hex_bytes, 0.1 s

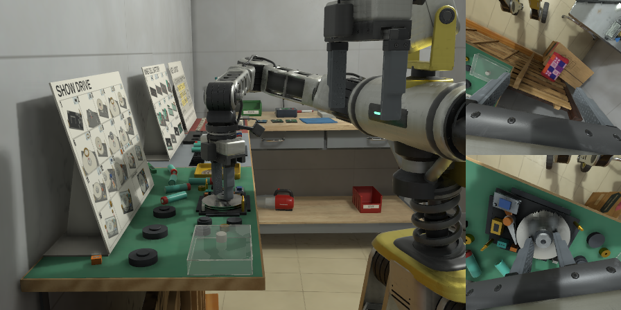R -26 303 980, 0 100 0, 54 0 -84, 34. L 153 64 557, 0 100 0, 27 0 -96, 110. Base. Camera 1348, 0 22 98, 100 2 0

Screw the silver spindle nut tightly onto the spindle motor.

8047FD7F87FE8055F9DEB800800800800800800000800800800
